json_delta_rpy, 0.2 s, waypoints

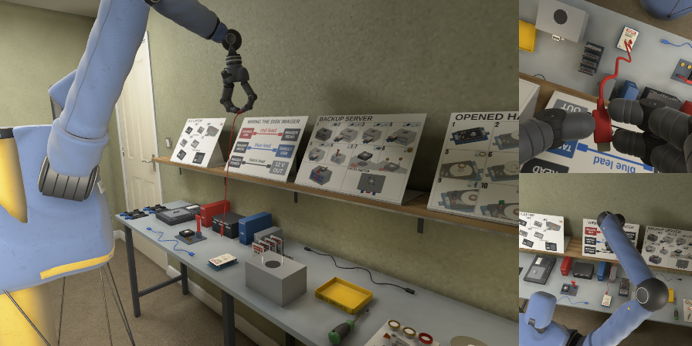R 664 -166 638, 10 2 -100, -49 87 -3, 13, tips 0 -21 159, 15 11 161, -15 17 161. Base. Camera 143 -1267 621, 47 86 -18, 87 -48 -3

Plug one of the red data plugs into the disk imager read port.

{"arm": {"position": {"x": -9.2, "y": 43.9, "z": -7.5}, "rotation": {"roll": -1.0, "pitch": 1.1, "yaw": 15.3}, "grip": 0.00, "thumb": {"thumb_x": 0.0, "thumb_y": 7.8, "thumb_z": -4.2}, "index": {"index_x": 0.0, "index_y": -13.0, "index_z": -9.0}, "middle": {"middle_x": 0.0, "middle_y": -1.2, "middle_z": -0.7}}, "base": {"forward": 0.1, "left": 0.0, "turn_left": 0.0}}
